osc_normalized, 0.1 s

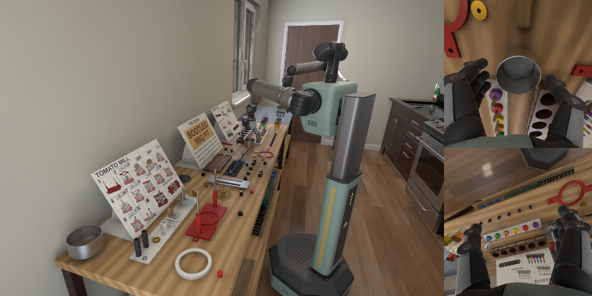R 471 -205 266, 0 0 -100, -25 97 0, 126, tips 0 -75 145, 23 74 147, 0 74 147, -23 74 147. L 607 12 68, 0 0 -100, 87 50 0, 100, tips 0 59 145, 23 -58 147, 0 -58 147, -23 -58 147. Base. Camera -591 1334 676, 70 -61 -36, -65 -76 1

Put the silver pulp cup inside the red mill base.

[0.000, 0.000, 0.000, 0.000, 0.000, 0.000, -1.00, 0.000, 0.000, 0.000, 0.000, 0.000, 0.000, 0.000, 0.000, 0.000, 0.000, 0.000, 0.000, -0.001, 0.001, -0.019, 0.000, 0.000, 0.000, -0.60, 0.000, 0.000, 0.000, 0.000, 0.000, 0.000, 0.000, 0.000, 0.000, 0.000, 0.000, 0.000, 0.000, 0.000, 0.000]
